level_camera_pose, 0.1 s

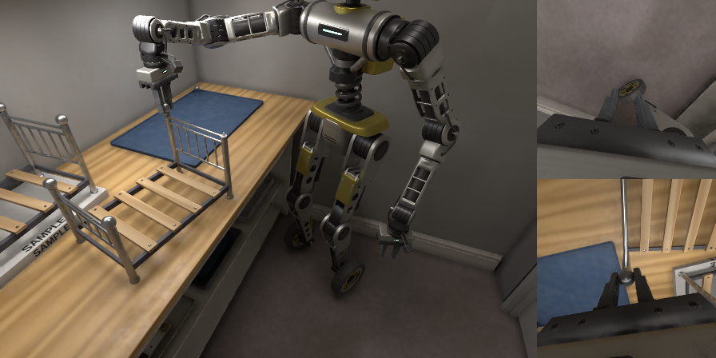R -303 384 836, 0 100 -1, -37 -1 -93, 25. L 450 918 723, 0 100 0, -99 0 13, 30. Base. Camera 1430, 0 62 79, 100 0 0
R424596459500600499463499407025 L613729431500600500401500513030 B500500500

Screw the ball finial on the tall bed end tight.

R424596459499600500424499435016
